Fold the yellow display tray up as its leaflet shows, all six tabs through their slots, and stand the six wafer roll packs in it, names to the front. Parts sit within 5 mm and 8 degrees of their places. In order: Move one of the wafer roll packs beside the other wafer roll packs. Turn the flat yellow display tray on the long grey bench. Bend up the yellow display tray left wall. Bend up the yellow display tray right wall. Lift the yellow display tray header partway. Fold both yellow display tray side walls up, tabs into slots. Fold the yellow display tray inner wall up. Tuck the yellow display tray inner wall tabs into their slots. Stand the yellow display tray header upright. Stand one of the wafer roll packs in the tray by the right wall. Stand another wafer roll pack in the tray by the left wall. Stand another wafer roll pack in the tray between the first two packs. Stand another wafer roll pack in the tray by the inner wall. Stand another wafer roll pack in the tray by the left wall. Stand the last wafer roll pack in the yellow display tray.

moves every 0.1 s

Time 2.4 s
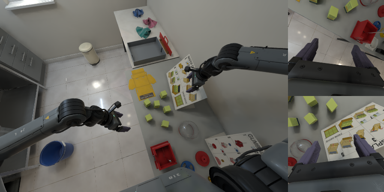C566 R574643336490599514517488598094e627538280 L470649273545589501554474420094e377580232

hold
B500499503
B499497512
B497493525
B496490537
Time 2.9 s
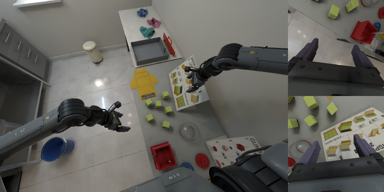C566 R574643336490599514516488598094e627538279 L470649273545589501554474420094e377580234

B495487547
B495484556
B494482564
B494481570
B493480573
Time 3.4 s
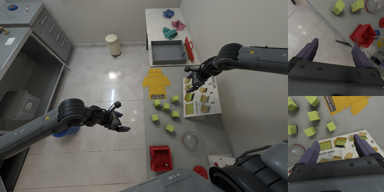C566 R574643336490599513517488598094e628538277 L470649273545589501554474420094e377580236

B493479575
B493478575
B493479573
B494481569
B495483563
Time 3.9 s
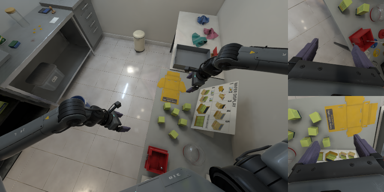C566 R574643336490599513517488598094e627538277 L470649273545589501554474420094e377580236

B495485555
B495487545
B496490535
B498494523
B499497511
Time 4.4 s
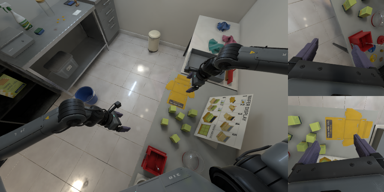C566 R574643336490599513517488598094e626538280 L470649273545589501554474420094e377580232

hold
hold
hold
hold
hold
R512498504502513500500
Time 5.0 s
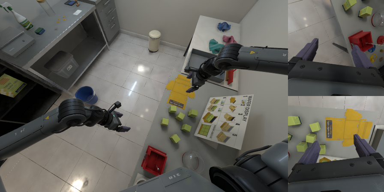C566 R574643336490599514516488598094e627538280 L470649273545589501554474420094e377580232

R524496509503525500500
R529495510504530500500
R529495510505530500500
R529495509505530501500
R528495510506529502500
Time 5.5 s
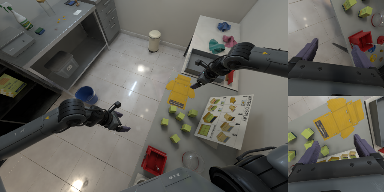C566 R589641341499597524564482575094e634542274 L470649273545589501554474420094e377580232

R528495511506529502500e512515489
R529495510507529502500e512515488
R528495510508529503500e512516487
R528495510508529504500
R528495510509528505500
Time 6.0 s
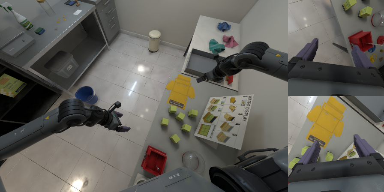C566 R604638347509593535594481526094e640551267 L470649273545589501554474420094e377580232

R529494510510528505500
R528495509510527506500
R528494510510527506500
R528495509511527507500e504540489
R528494510512526507500e504537488
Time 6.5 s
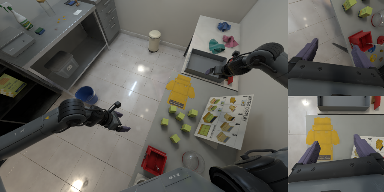C566 R620634352519587545596493472094e645570259 L470649273545589501554474420094e377580232

R529496509512526508500
R529494510513526508500
R528494510514525509500e501519488
R528494510514525509500e501513490
R529494509514524510500e499518490
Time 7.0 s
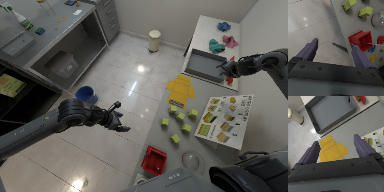C566 R634632357528580553574517435094e646582254 L470649273545589501554474420094e377580232

R528494510515523511500
R528494509516523511500
R526494509515521510500
R516496505509513506500
R505498502
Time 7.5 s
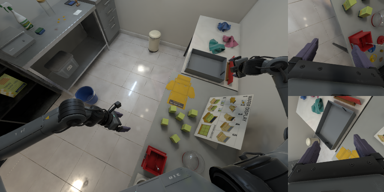C566 R649629362536571560535549420094e645593249 L470649273545589501554474420094e377580232

R500500501501501500500
hold
R500500500
R497502498501501501474
R481513488505507509500
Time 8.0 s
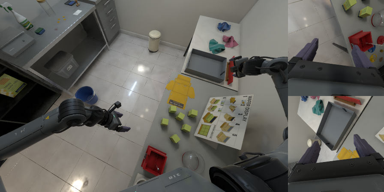C566 R649629362537571560533551420094e644593249 L470649273545589501554474420094e377580232

R464525477509514517500
R456532471511517520500
R456531472511518521500
R456530472510518522500
R456530472510518522500
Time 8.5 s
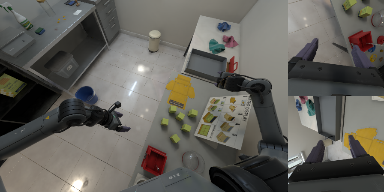C566 R629643349531571563492568427068e635617236 L470649273545589501554474420094e377580232

R456532472509518522500
R456532472508518522500
R457530473508517522500
R457529473508517521500e496498459
R460528474508516520500e507487469
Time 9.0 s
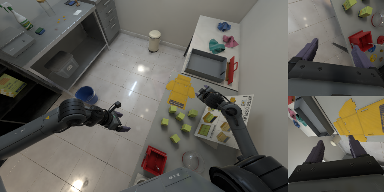C566 R602661332522572566437562453068e624628214 L470649273545589501554474420094e377580232

R462526475507515520500e511485481
R461527475506516521500e508490491
R460528474506517521500e498500496
R459529472506518522500
R458530472506518523500
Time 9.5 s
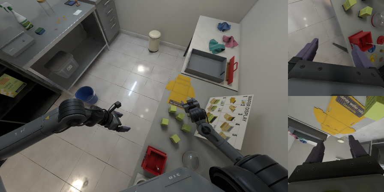C566 R580677317514572568407533484068e623627208 L470649273545589501554474420094e377580232

R457530472506518523500
R457530472505519523500
R467523478503514518500
R484511490501506508500
hold
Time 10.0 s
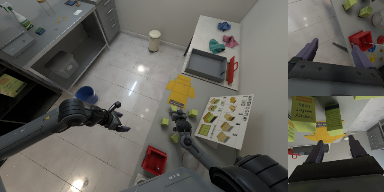C566 R562690305508571570401500512068e605636196 L470649273545589501554474420094e377580232

R500499501500500500500
hold
R500500500
R502509507
R503525517
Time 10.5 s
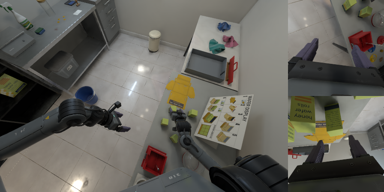C566 R562691306509571570401500512068e605636197 L470649273545589501554474420094e377580232

R502528520500500500470
R501519513e500505512
R501509505
hold
hold
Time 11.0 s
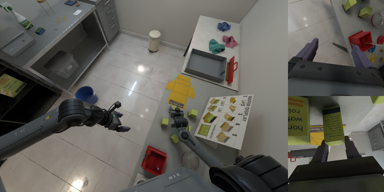C566 R563700312509571570401500512046e604639203 L470649273545589501554474420094e377580232

R500501500
hold
hold
R500495500500500500490
R500486500
R500466501
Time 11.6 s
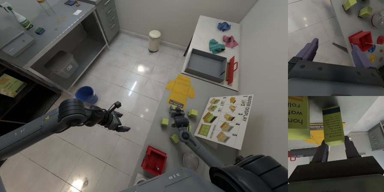C566 R563697312508571570401500512045e605638202 L470649273545589501554474420094e377580232

R502449499500502500500
R511447492500506500500
R522456484499510500500
R536472474499515500500
R547488466499519500500
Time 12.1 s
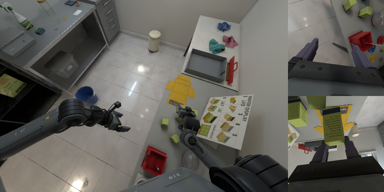C566 R574673304520572567404499529045e604637196 L470649273545589501554474420094e377580232

R552498461500521499500e500484469
R553503461500522499500e504481471
R549513464501520499500
R542526469501518499500
R526542480501512499500
